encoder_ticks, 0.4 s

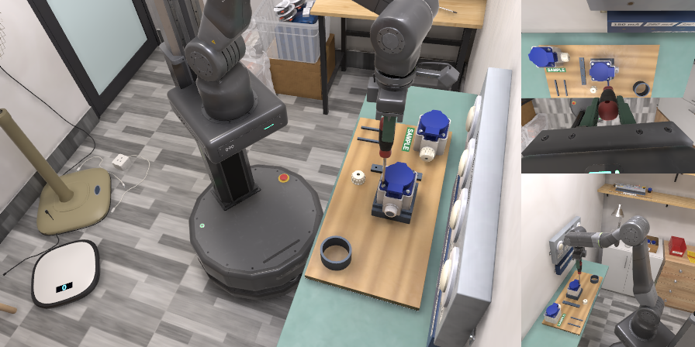R joints -23 31 77 0 72 -19, 551 139 1095, 0 0 -100, 67 -74 0, 31. Torso joints 502. Base. Camera 1000 -320 1750, -60 23 -77, 52 84 -15
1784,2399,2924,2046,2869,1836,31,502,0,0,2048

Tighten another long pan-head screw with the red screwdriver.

1784,2398,2925,2046,2868,1272,0,502,0,0,2048
